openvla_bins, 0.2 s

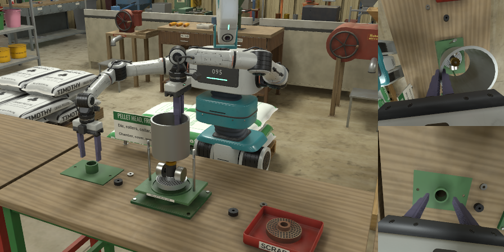R -433 133 1844, 0 93 37, 89 16 -42, 76. L -39 -16 1607, 1 93 38, -45 34 -83, 7. Base. Camera 879, -1 -93 -37

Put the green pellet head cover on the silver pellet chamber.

128 139 133 128 128 128 152 128 129 129 128 128 128 1 128 128 128
